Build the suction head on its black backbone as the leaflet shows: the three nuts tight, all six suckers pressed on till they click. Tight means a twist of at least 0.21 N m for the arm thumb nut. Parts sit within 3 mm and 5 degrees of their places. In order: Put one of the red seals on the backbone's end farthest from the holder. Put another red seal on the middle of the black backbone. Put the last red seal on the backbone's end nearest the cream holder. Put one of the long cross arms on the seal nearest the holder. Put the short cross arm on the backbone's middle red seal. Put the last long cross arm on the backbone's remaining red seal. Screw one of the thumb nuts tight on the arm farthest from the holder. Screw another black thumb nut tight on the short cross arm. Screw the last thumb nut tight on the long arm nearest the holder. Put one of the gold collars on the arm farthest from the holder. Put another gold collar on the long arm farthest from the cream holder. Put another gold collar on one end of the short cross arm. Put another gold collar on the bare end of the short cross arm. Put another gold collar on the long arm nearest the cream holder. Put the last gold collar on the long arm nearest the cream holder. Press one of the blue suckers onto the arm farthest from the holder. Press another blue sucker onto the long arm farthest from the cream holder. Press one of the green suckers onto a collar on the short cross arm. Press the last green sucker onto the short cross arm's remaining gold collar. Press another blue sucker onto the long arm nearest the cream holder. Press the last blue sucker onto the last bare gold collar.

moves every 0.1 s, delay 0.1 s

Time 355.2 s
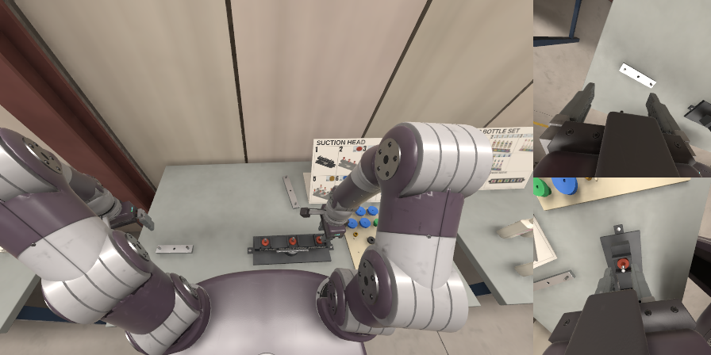C551 R553662321500600500512501401032e550542292 L393651317501600500594499534094e426541286

R546505513499479500500
R549509514499477500500
R550510513500476499500
R550510513501476499500
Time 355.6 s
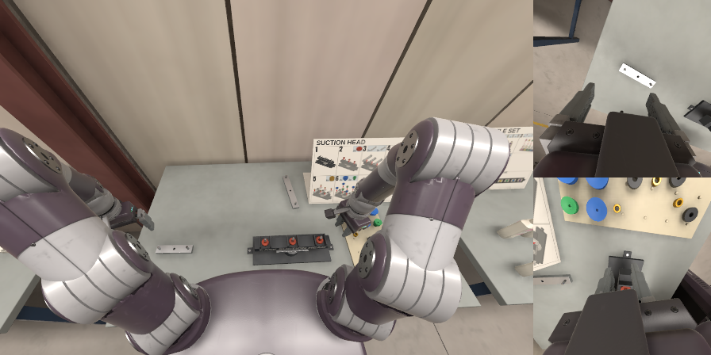C551 R575666327499600500548500412032e561546298 L392651317500600500594500534094e425541285

R550510513501476499500
R550510513500476499510
R551510513500477498500
R551510513500477499500
